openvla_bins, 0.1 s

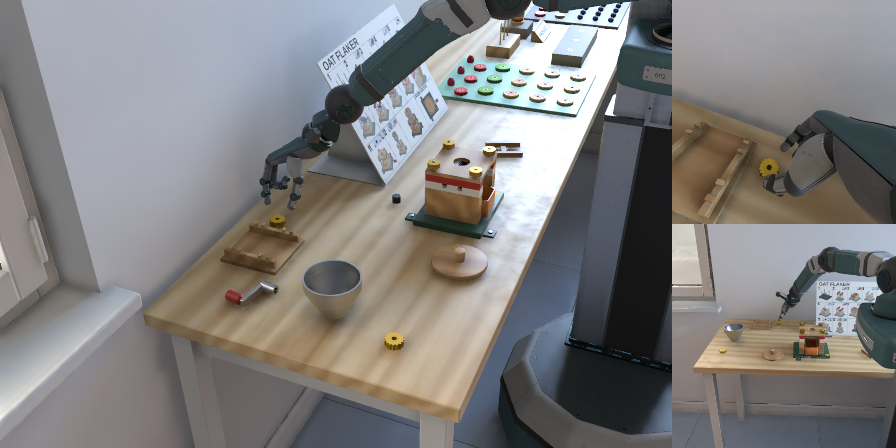R -114 -47 1552, -13 98 15, -85 -19 50, 27, tips 15 18 125, 15 76 126, 6 44 74. Base. Camera 849, -5 -84 -54

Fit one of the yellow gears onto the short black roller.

127 128 128 128 128 128 70 128 128 128 128 128 128 128 128 128 128 128 128
